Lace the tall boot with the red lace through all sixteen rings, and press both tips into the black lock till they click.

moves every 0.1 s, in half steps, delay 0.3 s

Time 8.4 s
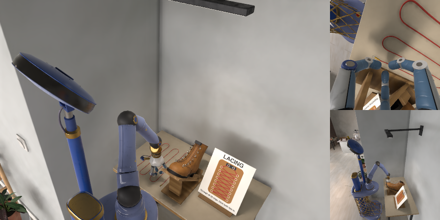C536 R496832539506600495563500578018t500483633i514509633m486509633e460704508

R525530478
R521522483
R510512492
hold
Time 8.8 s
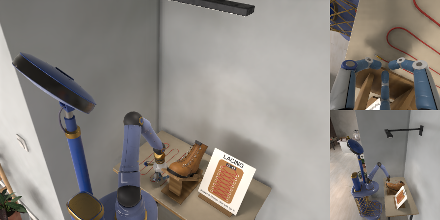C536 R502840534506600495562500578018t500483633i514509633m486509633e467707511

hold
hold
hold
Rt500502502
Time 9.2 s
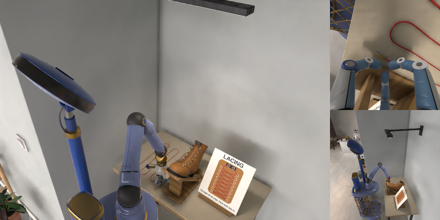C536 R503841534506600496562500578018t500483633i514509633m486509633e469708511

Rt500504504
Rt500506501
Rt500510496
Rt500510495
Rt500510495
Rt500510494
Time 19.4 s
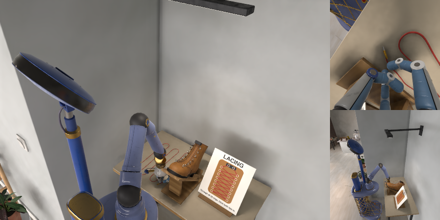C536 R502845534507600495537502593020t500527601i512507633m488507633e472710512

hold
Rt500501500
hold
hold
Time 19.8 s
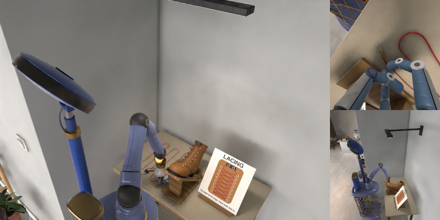C536 R502845534507600495537502593020t500527598i512507633m488507633e472710512

Rt500500502
Rt500500501
Rt500499499
hold
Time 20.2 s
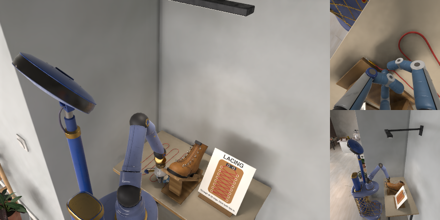C536 R502845534507600495537502593020t500527599i512507633m488507633e472710512

hold
Rt500500499
hold
hold
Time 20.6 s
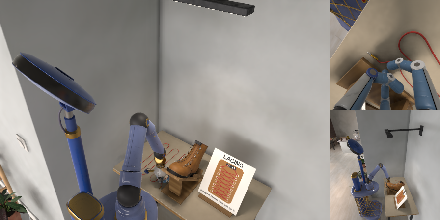C536 R502845534507600495537502593020t500527598i512507633m488507633e472710512

Rt500500501
Rt500501502
Rt500501502
Rt500501503
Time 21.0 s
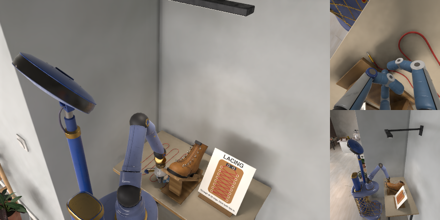C536 R502845534507600495537502593020t500527598i512507633m488507633e472710512

Rt500500501
Rt500499499
Rt500499499
Rt500499499
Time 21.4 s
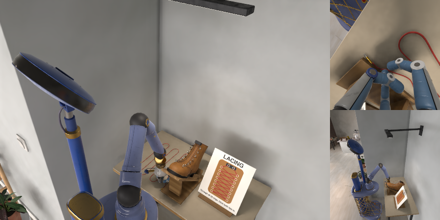C536 R502845534507600495537502593021t500528600i512507633m488507633e472710512

Rt500500498
hold
Rt500500499
Rt500500501
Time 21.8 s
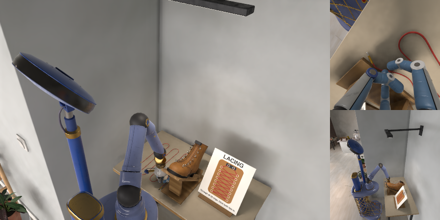C536 R502845534507600495537502593020t500527599i512507633m488507633e472710512

hold
Rt500501502
hold
Rt500500499
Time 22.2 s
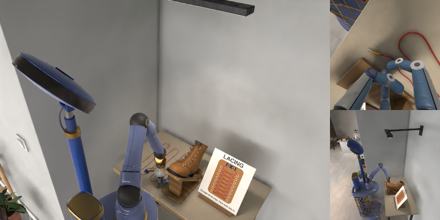C536 R502845534507600495537502593020t500527598i512507633m488507633e472710512

Rt500499499
hold
Rt500499499
Rt500500499
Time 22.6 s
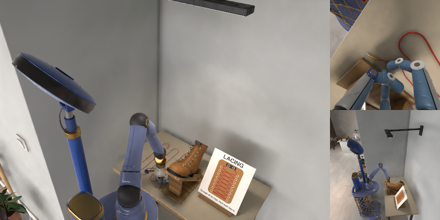C536 R502845534507600495537502593021t500528599i512507633m488507633e472710512

hold
Rt500501501
hold
Rt500501502
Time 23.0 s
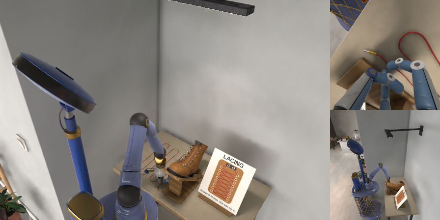C536 R502845534507600495537502593020t500527598i512507633m488507633e472710512

Rt500500501
Rt500499499
Rt500499499
Rt500499499
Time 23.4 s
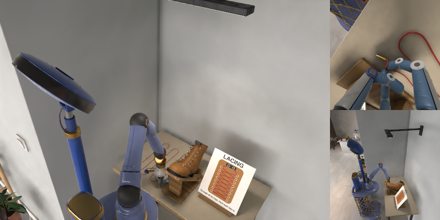C536 R502845534507600495537502593021t500528599i512507633m488507633e472710512

Rt500500499
hold
hold
Rt500500501
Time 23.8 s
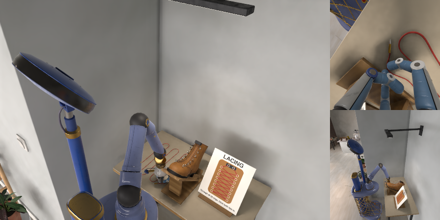C536 R502845534507600495537502593020t500527598i512507633m488507633e472710512

Rt500500502
Rt500495511i496497500m505497500
R499498502502516501500t500469530i501500500m499500500
R496498505502538501500t500459531i504502500m496502500
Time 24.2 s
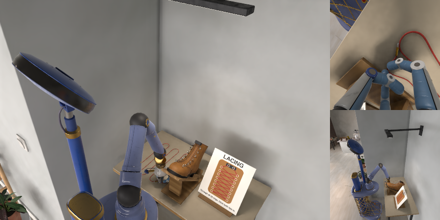C536 R502845534507600495537502593020t500527598i512507633m488507633e472710512

R490496507504562502500t500465522
R488496508506582501500i503502500
R489494506506590501500t500492503
R488494508506594501500
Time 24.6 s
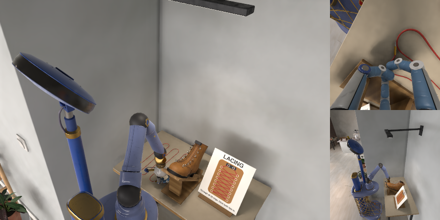C536 R501845534505600495554501584006t500496628i513507633m487507633e470710513

R485494509506592501500e464506506
R486496507506588501500
R489496506504570500500
R494498504503550499500
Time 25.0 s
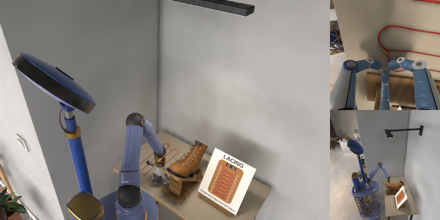C536 R498844536501600498595499533018t500484633i515508633m485509633e464711514

R497498503502528501500
R497498501502510501500
hold
R501500498
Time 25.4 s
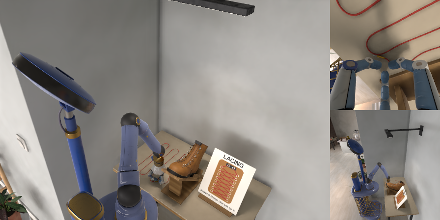C536 R496843537500600500599500486018t500483633i515508633m485509633e460711514

Rt500504502
Rt500504504
R500500500t500507499
Rt500510495
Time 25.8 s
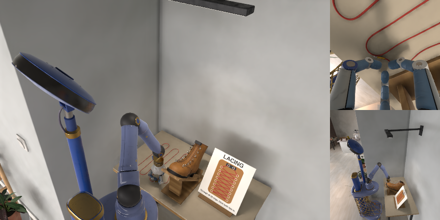C536 R496843537500600500599500485017t500484633i515508633m485509633e460711514

Rt500510495
Rt500510495
Rt500509494
Rt500509494
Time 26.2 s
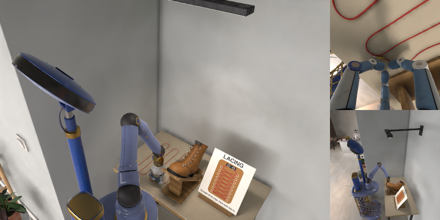C536 R496843537500600500599500485010t500494631i515508633m485509633e460711514

Rt500509494
Rt500509493
Rt500508493
Rt500508493
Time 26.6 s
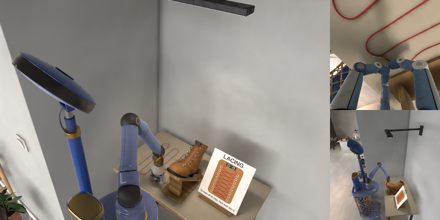C536 R496843537500600500599500485010t500505625i515508633m485509633e460711514

Rt500508492
R500500500t500507492
R496508505500504500500t500507492
R490518508500508500500t500506491
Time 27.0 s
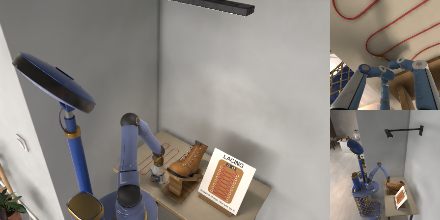C536 R496843537500600500599500485017t500515616i515508633m485509633e460711514

R487524509500508500500t500506491
R487524509500506500500t500506491
R491516505500504500500
hold
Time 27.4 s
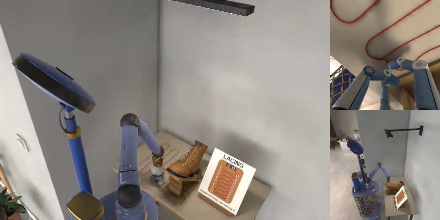C536 R494846539500600500598500481022t500524605i515508633m485509633e460714516

hold
hold
Rt500500501
hold
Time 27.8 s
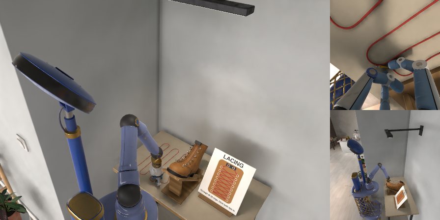C536 R493848540500600500598500479025t500528599i515508633m485509633e459715517

R502502501t500499499
Rt500499499
R500504500t500499499
Rt500500499
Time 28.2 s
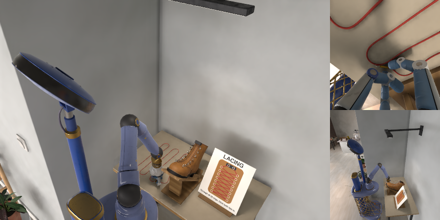C536 R493849540500600500598500479025t500528600i515508633m485509633e459716517

R500502500
R500504500
R500500500
Rt500500501
Rt500501502
